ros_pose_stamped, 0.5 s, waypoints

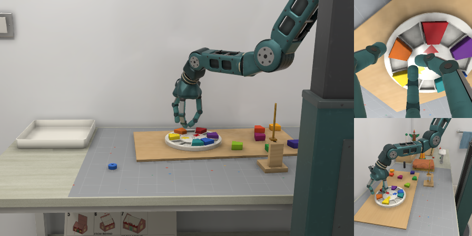R 438 344 66, 0 0 -100, -83 -56 0, 36, tips 0 -54 153, 10 6 153, -10 6 153. Base. Camera -1004 432 497, 96 -4 -28, -3 -100 1
pose: {position: {x: 0.4379, y: 0.3441, z: 0.0656}, orientation: {x: -0.884, y: 0.467, z: 0.000, w: 0.001}}
gripper: {position: 0.0356}
thumb: {thumb_x: 0.0000, thumb_y: -0.0542, thumb_z: 0.1527}
index: {index_x: 0.0105, index_y: 0.0061, index_z: 0.1527}
middle: {middle_x: -0.0105, middle_y: 0.0060, middle_z: 0.1527}
base: {forward: 0.0000, left: 0.0000, turn_left: 0.000}

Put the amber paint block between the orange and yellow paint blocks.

pose: {position: {x: 0.4742, y: 0.2274, z: 0.0718}, orientation: {x: -0.643, y: 0.766, z: 0.001, w: 0.000}}
gripper: {position: 0.0357}
thumb: {thumb_x: 0.0000, thumb_y: -0.0546, thumb_z: 0.1526}
index: {index_x: 0.0101, index_y: 0.0064, index_z: 0.1527}
middle: {middle_x: -0.0101, middle_y: 0.0064, middle_z: 0.1527}
